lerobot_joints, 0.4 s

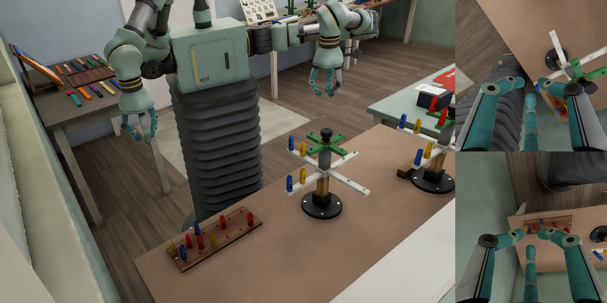R joints 151 -17 145 126 28 54 39, 369 -298 364, 0 0 -100, 37 93 0, 26, tips 0 -21 146, 18 10 146, -19 10 147. L joints 97 63 -73 125 -124 136 29, 369 303 363, 0 0 -100, 97 25 0, 26, tips 0 21 146, 19 -10 146, -18 -10 146. Torso joints 414. Base. Camera 1241 -290 829, -81 22 -55, 32 94 -10
{"right_j1.pos": 151.1, "right_j2.pos": -16.8, "right_j3.pos": 145.2, "right_j4.pos": 125.5, "right_j5.pos": 28.2, "right_j6.pos": 53.7, "right_j7.pos": 39.3, "right_grip.pos": 18, "right_thumb_x.pos": 0.0, "right_thumb_y.pos": -21.2, "right_thumb_z.pos": 146.2, "right_index_x.pos": 18.2, "right_index_y.pos": 10.2, "right_index_z.pos": 146.4, "right_middle_x.pos": -18.6, "right_middle_y.pos": 10.1, "right_middle_z.pos": 146.5, "left_j1.pos": 97.2, "left_j2.pos": 62.9, "left_j3.pos": -72.7, "left_j4.pos": 125.4, "left_j5.pos": -124.4, "left_j6.pos": 136.2, "left_j7.pos": 28.8, "left_grip.pos": 18, "left_thumb_x.pos": 0.0, "left_thumb_y.pos": 20.8, "left_thumb_z.pos": 146.3, "left_index_x.pos": 18.5, "left_index_y.pos": -10.3, "left_index_z.pos": 146.3, "left_middle_x.pos": -18.0, "left_middle_y.pos": -10.4, "left_middle_z.pos": 146.0, "t1.pos": 414.0, "forward.pos": 0.0, "left.pos": 0.0, "turn_left.pos": 0.0}

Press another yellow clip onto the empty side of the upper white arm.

{"right_j1.pos": 151.0, "right_j2.pos": -16.4, "right_j3.pos": 145.0, "right_j4.pos": 125.4, "right_j5.pos": 28.1, "right_j6.pos": 53.6, "right_j7.pos": 39.1, "right_grip.pos": 18, "right_thumb_x.pos": 0.0, "right_thumb_y.pos": -21.3, "right_thumb_z.pos": 146.2, "right_index_x.pos": 18.2, "right_index_y.pos": 10.4, "right_index_z.pos": 146.4, "right_middle_x.pos": -18.8, "right_middle_y.pos": 10.3, "right_middle_z.pos": 146.7, "left_j1.pos": 97.3, "left_j2.pos": 62.5, "left_j3.pos": -72.7, "left_j4.pos": 125.4, "left_j5.pos": -124.4, "left_j6.pos": 136.3, "left_j7.pos": 29.2, "left_grip.pos": 18, "left_thumb_x.pos": 0.0, "left_thumb_y.pos": 20.9, "left_thumb_z.pos": 146.3, "left_index_x.pos": 17.8, "left_index_y.pos": -9.8, "left_index_z.pos": 146.2, "left_middle_x.pos": -18.0, "left_middle_y.pos": -10.6, "left_middle_z.pos": 146.0, "t1.pos": 413.9, "forward.pos": 1.4, "left.pos": -11.7, "turn_left.pos": -7.5}
